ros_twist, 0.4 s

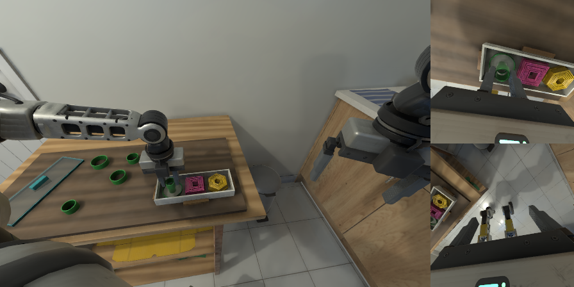R 378 -129 1039, 0 0 -100, 0 -100 0, 110. L 335 284 872, 0 0 -100, 52 -85 0, 30. Base. Camera 117 34 1291, 69 30 -66, 40 -92 0

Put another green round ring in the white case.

right_twist: {linear: {x: 0.000, y: 0.000, z: 0.000}, angular: {x: 0.00, y: 0.00, z: 0.00}}
right_gripper: {position: 0.110}
left_twist: {linear: {x: 0.000, y: 0.000, z: -0.045}, angular: {x: 0.00, y: 0.00, z: 0.00}}
left_gripper: {position: 0.025}
cmd_vel: {linear: {x: 0.000, y: 0.000}, angular: {z: 0.000}}
